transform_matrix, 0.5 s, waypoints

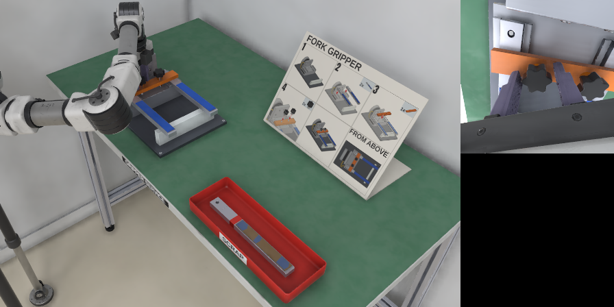R 663 114 97, 0 0 -100, 76 65 0, 43. Base. Camera 438 -1140 949, 28 68 -68, 92 -38 0
matrix: -0.654 0.757 0.002 0.663 0.757 0.654 0.001 0.114 0.000 0.002 -1.000 0.097; gripper: 0.043
base: 0.000 0.000 0.000

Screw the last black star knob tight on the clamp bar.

matrix: -0.966 -0.260 -0.001 0.664 -0.260 0.966 0.003 0.115 0.000 0.003 -1.000 0.097
